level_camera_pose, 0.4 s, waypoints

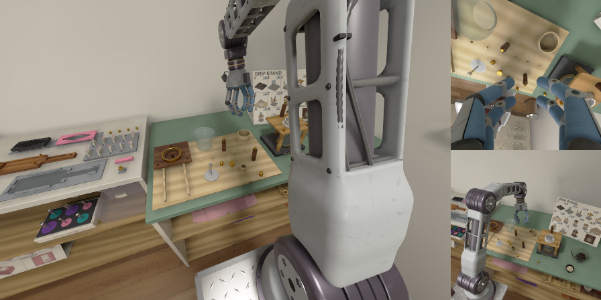R 67 294 557, 17 97 -19, 76 -1 65, 36, tips 18 -26 147, 18 26 146, -18 26 147, -18 -26 147. Head -18 43. Camera 1313, 0 68 74, 100 0 0
R517573389517597481576499565036t500500500i500500500m500500500r500500500 E500500

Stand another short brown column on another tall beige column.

R502587384519597483568499573036t500501500i500501500 E499500
